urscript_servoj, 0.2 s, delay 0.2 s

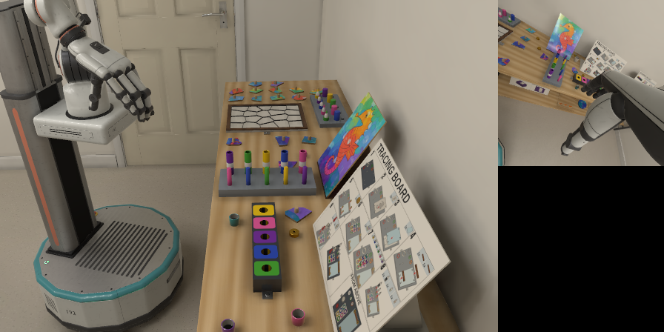R joints 58 -3 110 19 67 -92, 421 -337 295, 0 0 -100, 100 0 0, 136, tips 21 -15 175, 30 148 177, 6 149 178, -18 150 173, -40 147 146. Torso joints 515. Base. Camera 1066 -1282 766, -25 82 -52, 96 28 -2
servoj([1.0044, -0.0536, 1.9251, 0.3318, 1.1666, -1.6103])
rq_move(0)
set_thumb([0.021, -0.015, 0.175])
set_index([0.030, 0.148, 0.177])
set_middle([0.006, 0.149, 0.178])
set_ring([-0.018, 0.150, 0.173])
set_little([-0.040, 0.147, 0.146])
set_torso([0.515])
set_base([0.000, 0.000, 0.0000])

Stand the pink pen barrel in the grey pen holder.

servoj([1.0049, -0.0562, 1.9194, 0.3256, 1.1753, -1.6073])
set_torso([0.502])
